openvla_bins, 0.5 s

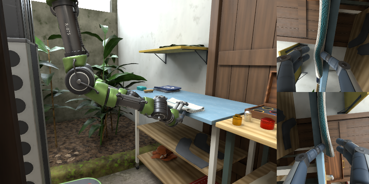R 246 110 900, 69 -15 71, -2 -98 -19, 28, tips 0 -2 145, 12 42 147, -12 43 147. L 161 83 1047, 89 -11 44, 3 98 19, 28, tips 0 2 145, 12 -43 146, -12 -43 146. Base. Camera 1073, 0 -98 -18

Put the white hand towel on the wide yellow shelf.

128 128 128 128 128 128 37 128 128 129 128 123 128 128 124 128 128 128 128 128 128 128 37 128 129 130 128 132 128 128 132 128 128 128 128
